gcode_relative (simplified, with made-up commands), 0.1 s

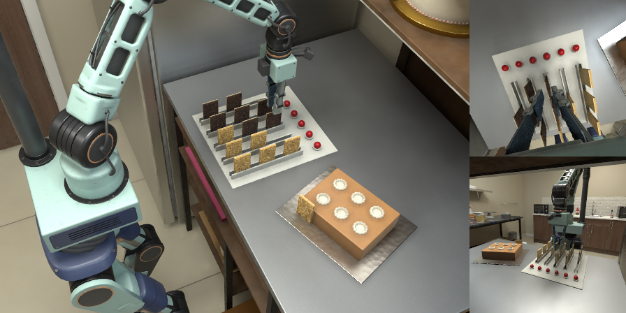R 550 88 113, 1 0 -100, 0 -100 0, 22. Base. Camera 6 -821 1140, 27 58 -77, 91 -42 1

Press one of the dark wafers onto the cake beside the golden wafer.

G91 G1 X-0.1 Y0.0 Z-10.0 A0.3 B0.4 C-0.1 S22.1
